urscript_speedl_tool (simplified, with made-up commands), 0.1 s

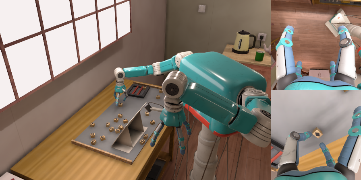R -125 977 1582, 1 100 0, -96 1 27, 33, tips 0 -23 123, 96 0 108, 0 23 123, -96 0 108. L 115 581 681, 0 100 0, -39 0 92, 126, tips 0 73 123, 73 0 123, 0 -73 123, -73 0 123. Base. Camera 1043, -1 49 87, 100 2 0

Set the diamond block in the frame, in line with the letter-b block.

right: speedl(in_tool([0.000, 0.000, 0.000, 0.00, 0.00, 0.00]), a=5)
right: rq_move(189)
right: set_thumb([0.000, 0.000, 0.000])
right: set_index([0.000, 0.000, 0.000])
right: set_middle([0.000, 0.000, 0.000])
right: set_ring([0.000, 0.000, 0.000])
left: speedl(in_tool([0.000, 0.000, 0.000, 0.00, 0.00, 0.00]), a=5)
left: rq_move(0)
left: set_thumb([0.000, 0.000, 0.000])
left: set_index([0.000, 0.000, 0.000])
left: set_middle([0.000, 0.000, 0.000])
left: set_ring([0.000, 0.000, 0.000])
set_base([0.000, 0.000, 0.00])
